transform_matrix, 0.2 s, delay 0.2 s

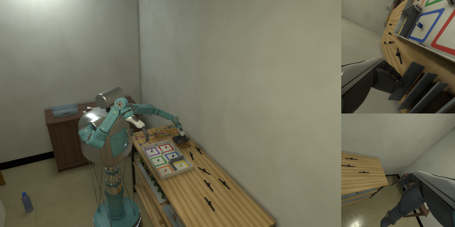R 505 -258 638, 0 0 -100, 100 0 0, 96, tips 15 -12 123, 21 106 124, 4 106 125. L 400 641 69, 20 29 -94, -82 58 0, 0, tips 14 -43 124, 21 -53 125, 1 -54 125. Base. Camera 1213 -1214 1406, -41 79 -46, 88 48 3
right matrix: 0.000 1.000 0.000 0.505 1.000 0.000 0.000 -0.258 0.000 0.000 -1.000 0.638; gripper: 0.096; thumb: 0.015 -0.012 0.123; index: 0.021 0.106 0.124; middle: 0.004 0.106 0.125
left matrix: -0.542 -0.816 0.202 0.400 -0.765 0.578 0.285 0.641 -0.349 0.000 -0.937 0.069; gripper: 0.000; thumb: 0.014 -0.043 0.124; index: 0.021 -0.053 0.125; middle: 0.001 -0.054 0.125
base: 0.000 0.000 0.000

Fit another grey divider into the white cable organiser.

right matrix: 0.000 1.000 0.000 0.505 1.000 0.000 0.000 -0.258 0.000 0.000 -1.000 0.639
left matrix: -0.541 -0.817 0.202 0.400 -0.766 0.577 0.284 0.641 -0.348 -0.001 -0.937 0.119; thumb: 0.022 -0.086 0.094; index: 0.018 -0.023 0.107; middle: 0.006 -0.038 0.115
